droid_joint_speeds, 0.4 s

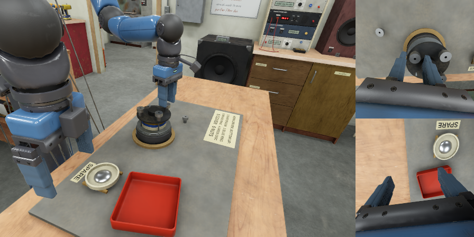R joints 35 16 100 0 -115 -35, 438 -465 1029, 0 0 -100, 0 100 0, 94. L joints -35 33 66 0 -99 -168, 530 -99 996, 0 0 -100, -40 -92 0, 36. Torso joints 825. Base. Camera 655 -673 1287, -12 84 -52, 98 18 7

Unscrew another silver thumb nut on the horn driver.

[0.00, 0.00, 0.00, 0.00, 0.00, 0.00, 0.00, 0.00, 0.01, -0.07, 0.00, 0.06, 0.00, 1.00, 0.000, 0.000, 0.000, 0.000]
